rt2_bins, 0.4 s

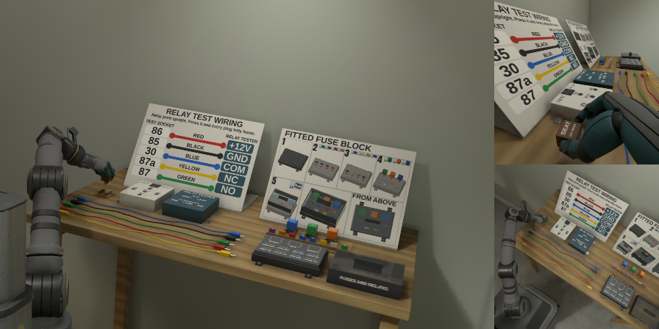R 598 168 69, 71 0 -71, 0 -100 0, 12, tips 12 22 104, 14 55 105, 6 37 58. Base. Camera -913 -713 640, 93 26 -27, 30 -95 11

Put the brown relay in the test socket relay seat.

0 156 71 136 128 128 128 254 129 129 128 128 128 128 128 128 126 128 128 128
